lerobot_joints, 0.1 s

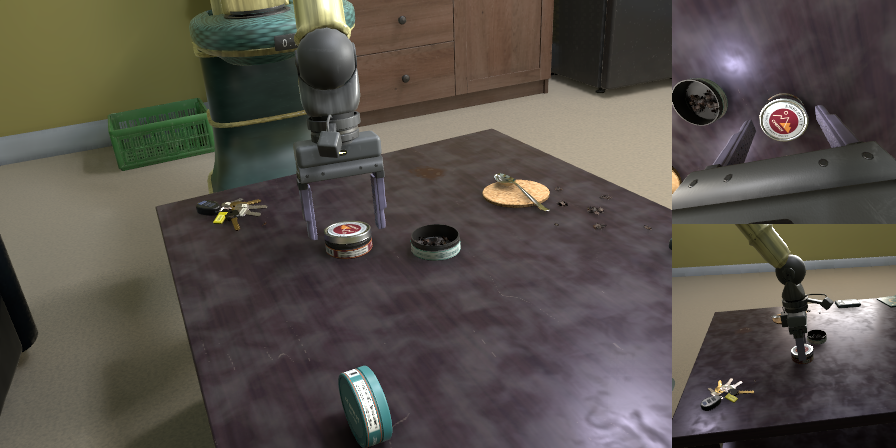R joints -7 67 -10 76 16 32 -6, 674 5 37, 11 -2 -99, -7 -100 1, 84. Torso joints 358. Camera 1437 -159 419, -88 17 -44, 24 96 -11
{"j1.pos": -6.6, "j2.pos": 66.8, "j3.pos": -10.3, "j4.pos": 76.4, "j5.pos": 15.8, "j6.pos": 31.7, "j7.pos": -5.8, "grip.pos": 77, "t1.pos": 357.6}

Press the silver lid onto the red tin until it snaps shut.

{"j1.pos": -6.5, "j2.pos": 67.1, "j3.pos": -10.0, "j4.pos": 76.7, "j5.pos": 15.9, "j6.pos": 30.6, "j7.pos": -6.0, "grip.pos": 77, "t1.pos": 357.7}
